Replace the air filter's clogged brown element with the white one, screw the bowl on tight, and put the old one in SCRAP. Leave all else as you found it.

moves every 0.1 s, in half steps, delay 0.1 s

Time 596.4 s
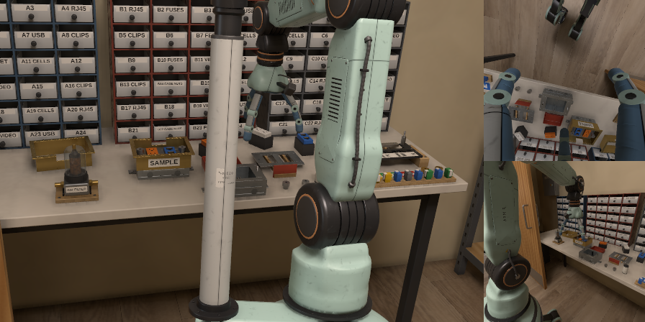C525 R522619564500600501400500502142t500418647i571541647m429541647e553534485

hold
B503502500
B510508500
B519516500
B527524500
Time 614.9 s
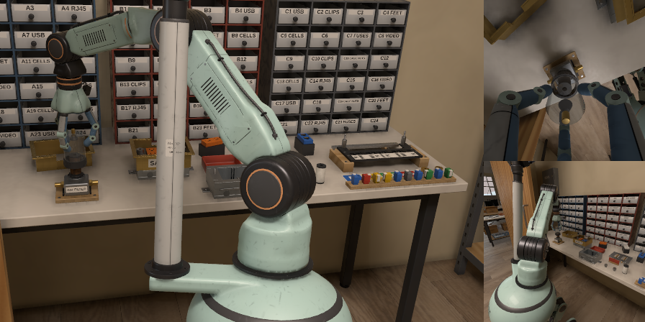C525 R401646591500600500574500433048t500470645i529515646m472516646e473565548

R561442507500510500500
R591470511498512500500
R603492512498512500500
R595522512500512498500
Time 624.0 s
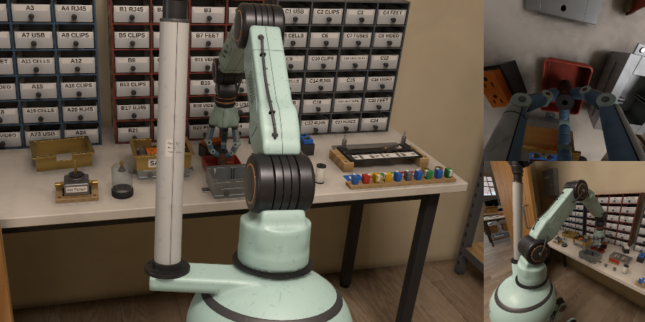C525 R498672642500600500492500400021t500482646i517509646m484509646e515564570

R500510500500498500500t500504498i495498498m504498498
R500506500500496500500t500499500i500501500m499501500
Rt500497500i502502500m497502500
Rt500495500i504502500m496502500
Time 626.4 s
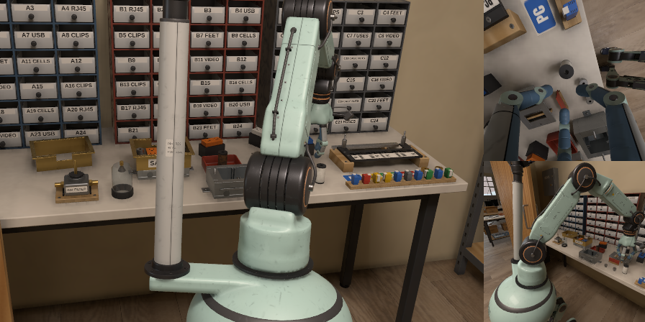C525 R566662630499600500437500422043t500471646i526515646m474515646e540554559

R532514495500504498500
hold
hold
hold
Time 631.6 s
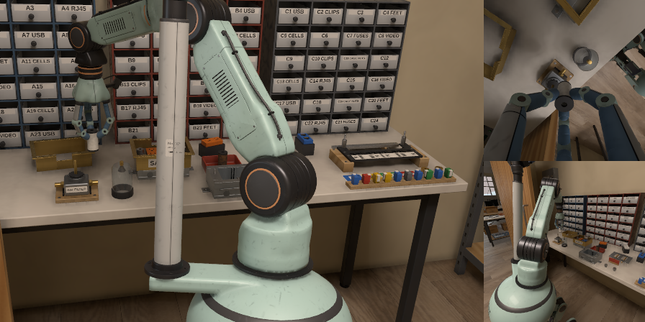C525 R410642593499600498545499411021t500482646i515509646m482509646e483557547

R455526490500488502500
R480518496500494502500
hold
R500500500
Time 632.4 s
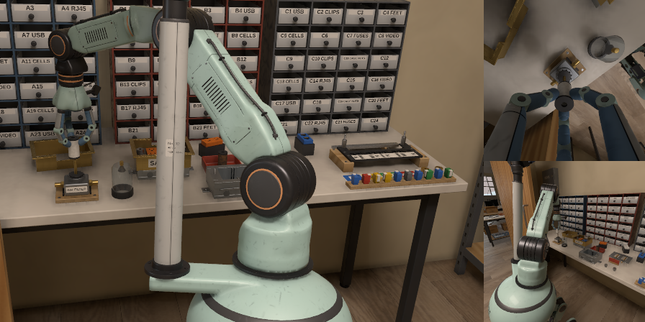C525 R401646591498600499552500415021t500482646i515509646m482509646e474564548

R502514502
R502516502
R500520500
R500526500
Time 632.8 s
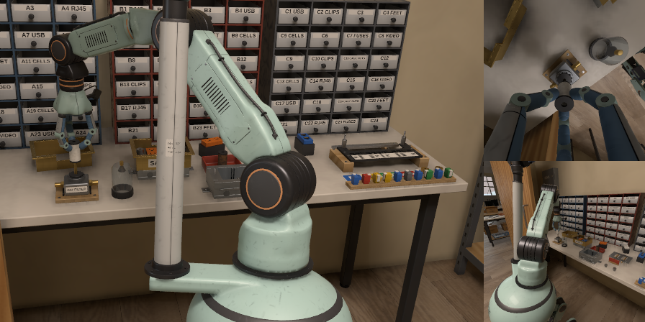C525 R401650591499600499552500415021t500482646i515509646m482509646e474565548

R500534500i486494493m516492491
R500536500
R500530500
R500520500
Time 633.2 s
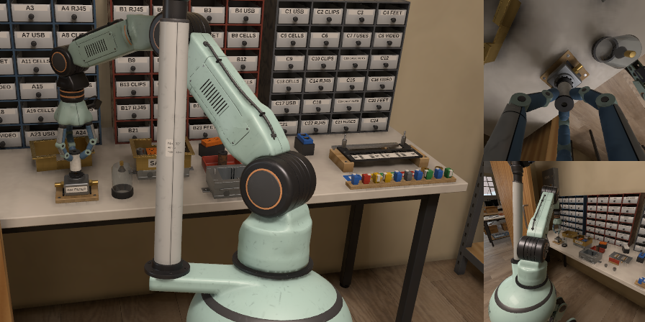C525 R401657591499600499552500415021t500482646i515509646m483509646e473567549

R500510500
hold
hold
R500502500500498500500t500505498i493497497m508496496
R500500500500496500500t500499500i499500500m501500500
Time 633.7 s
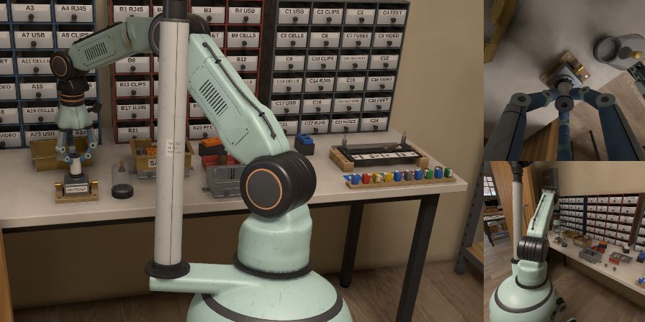C525 R401659591498600499552500415021t500482646i515509646m483509645e472567550

R500498500t500498500i502501500m498501500
R500492500t500496500i504502500m497502500
R500474500t500489500i510506500m491505500
R506456500t500477500i521512500m480512500
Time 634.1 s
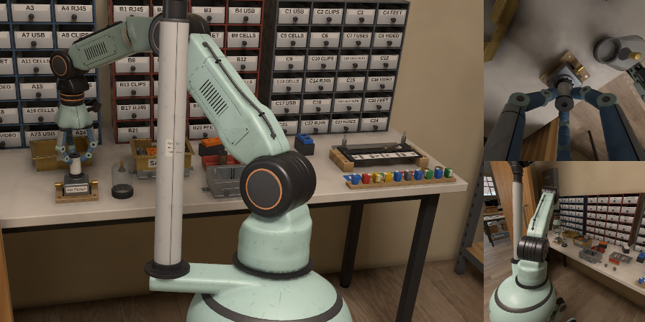C525 R401658591499600499554500416025t500480646i517510646m481511646e472567549

R528448504500498500500t500480501i518510501m484510501
R557450505
R579468508500496498500
R591490511
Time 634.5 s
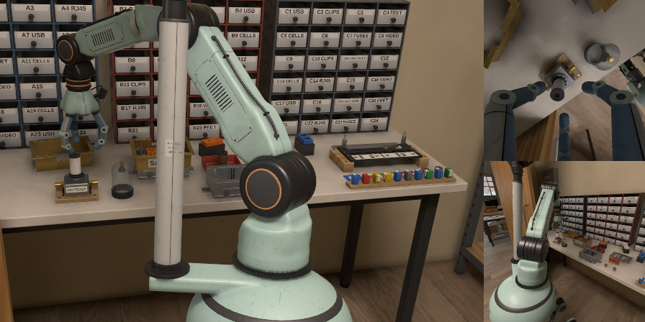C525 R405649592498600500554500416065t500460646i534520647m465520647e479560548

R591512511500496498500
R581526507500496498500
R557540505
R528546504502498498500
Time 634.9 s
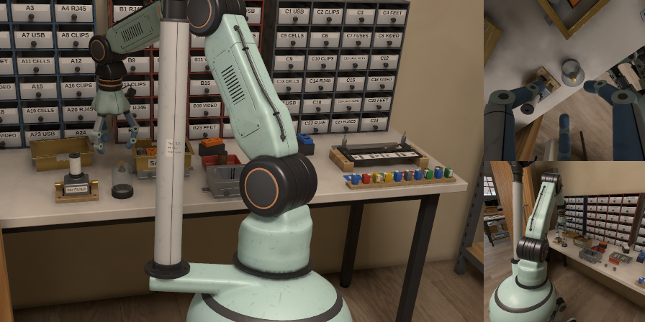C525 R427649594499600500557500418069t500458647i537521647m463521647e491552546

R510532501
hold
hold
hold
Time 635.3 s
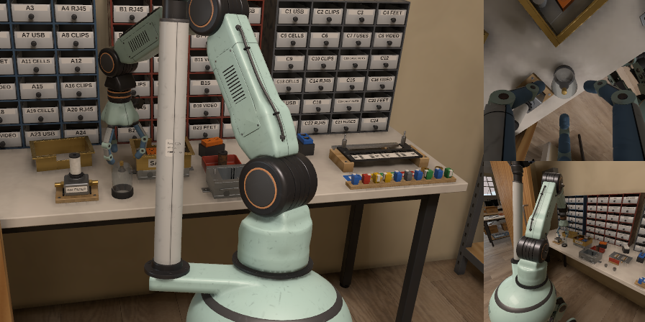C525 R431656594500600500558500418069t500458647i537521647m463521647e492553547

R500522500
R500546500t500501500i499500500m501499500
R500558500t500505499i494497499m506496499
R500558500t500505500i496498500m504498500
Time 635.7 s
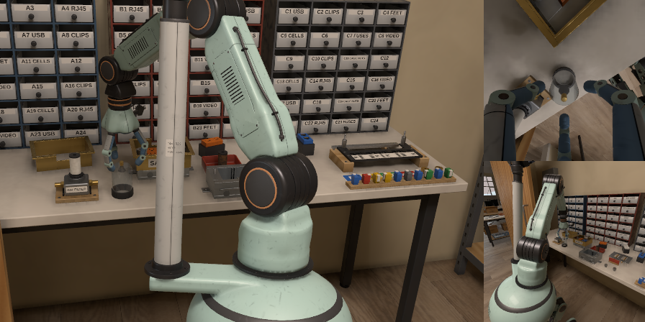C525 R431662594500600500558500418069t500458647i537521647m463521647e490554548

R500546498t500512500i490494500m511494500
R500526498t500511500i490494500m510494500
R502512500t500512500i490494500m510494500
Rt500505498i493496497m507496497
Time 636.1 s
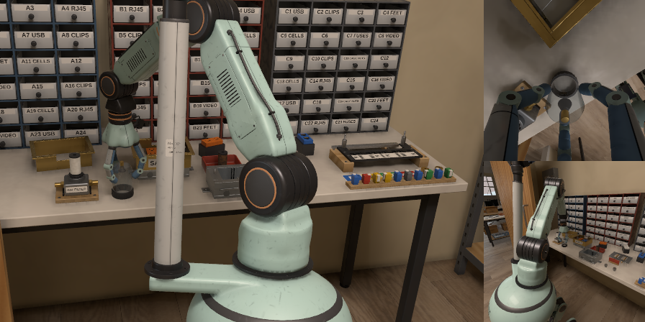C525 R431670594500600500558500418051t500468647i529517647m471517647e487558551

R500504500t500515494i481489491m520488491
Rt500524488i469482482m531482482
R500500500t500526488i468481482m532481482
R500478500
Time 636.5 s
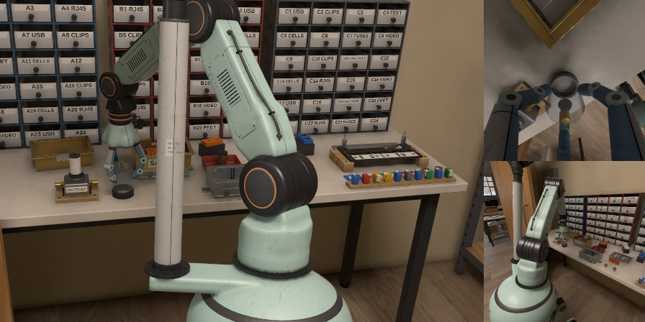C525 R431671594500600500558500418048t500469646i528516646m472516646e487558551

R500452500t500524489
R500428500500496500500
R500412500498490500500i468482482
R498406500498488500500
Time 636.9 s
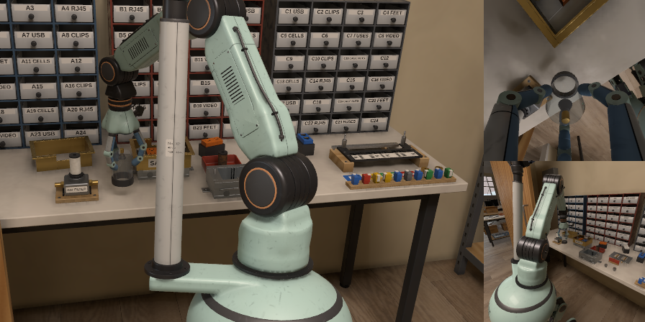C525 R431661594500600500559500419048t500469646i528516646m472516646e490554549

R494406498500490500500
R478416498500490500500
R457426495500488500500
R433452493500488500500
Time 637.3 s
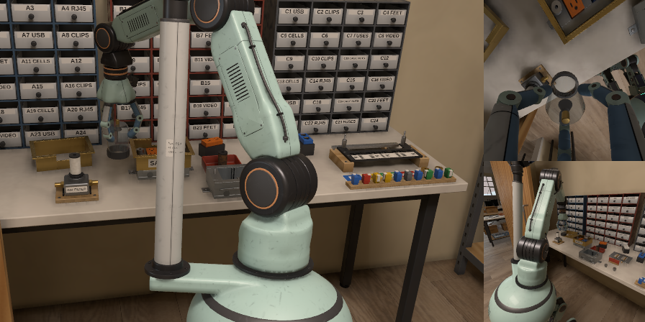C525 R427639594500600500566500425048t500470646i528516646m472516646e494550544

R417476491500490500500
R409498491500490500500
R413510491500490500500
R429526492500492500500
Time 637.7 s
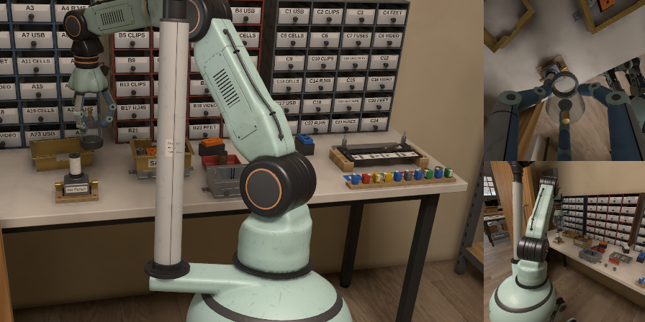C525 R409635592500600500572500431048t500470646i528516646m472516646e483556545

R451540494500492502500
R478558498
R494570500
R500566500
